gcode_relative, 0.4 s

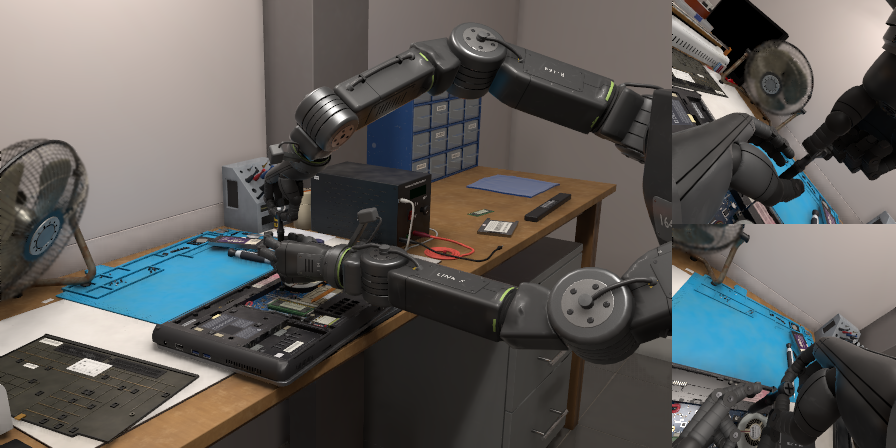R 663 -245 136, 5 -3 -100, 44 -90 5, 2, tips 12 28 89, 15 48 91, 5 38 53, -9 36 47, -18 35 43. L 662 -235 110, 23 -97 0, -97 -23 0, 23, tips 13 -22 105, 20 -57 106, 5 -57 105, -8 -34 55, -18 -33 50. Camera 730 846 450, -14 -95 -28, -99 14 0

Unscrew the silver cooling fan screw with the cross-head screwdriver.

T1 G91 G1 X-0.9 Y0.0 Z-2.5 A0.1 B0.2 C9.6 S0.0
T1 M100 (thumb) 1.7 -0.1 -0.4
T2 G91 G1 X-0.2 Y0.1 Z0.2 A0.0 B0.0 C0.0 S23.2
